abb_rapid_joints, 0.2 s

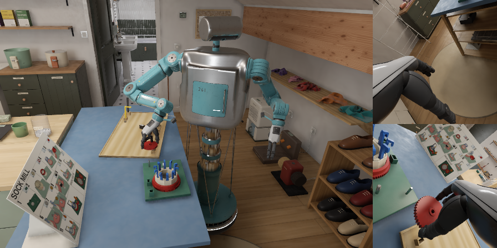R joints 41 48 -68 127 15 -103 99, 393 -243 103, -1 -2 -100, 82 -57 0, 50, tips 14 3 125, 15 92 126, 7 45 63. L joints -45 14 34 144 38 -73 -4, 192 365 89, -14 -3 -99, -99 -5 14, 96, tips 15 12 123, 21 -106 124, 4 -106 125. Torso joints 392. Base. Camera 1375 311 794, -84 -30 -45, -34 94 1
T_ROB_R: MoveAbsJ [40.9,48.2,-68.3,126.6,14.9,-102.5,99.5], vmax, fine, tool0;
T_ROB_R: g_MoveTo 50.3;
T_ROB_R: Set_thumb [14.2,2.8,125.3];
T_ROB_R: Set_index [14.9,91.6,126.5];
T_ROB_R: Set_middle [6.5,44.6,62.7];
T_ROB_L: MoveAbsJ [-45.1,14.2,34.4,143.9,38.4,-73.0,-4.3], vmax, fine, tool0;
T_ROB_L: g_MoveTo 96.0;
T_ROB_L: Set_thumb [15.1,12.0,123.1];
T_ROB_L: Set_index [21.2,-105.6,124.2];
T_ROB_L: Set_middle [4.1,-106.2,125.3];
Set_torso [391.5];
Set_base [0.0,0.0,0.0];

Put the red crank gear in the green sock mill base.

T_ROB_R: MoveAbsJ [44.9,41.2,-70.7,120.5,14.1,-97.5,91.7], vmax, fine, tool0;
T_ROB_R: g_MoveTo 35.3;
T_ROB_R: Set_thumb [14.3,18.1,125.5];
T_ROB_R: Set_index [15.6,76.8,127.1];
T_ROB_R: Set_middle [6.5,44.6,62.6];
T_ROB_L: MoveAbsJ [-45.2,14.1,34.4,143.9,38.4,-72.9,-4.3], vmax, fine, tool0;
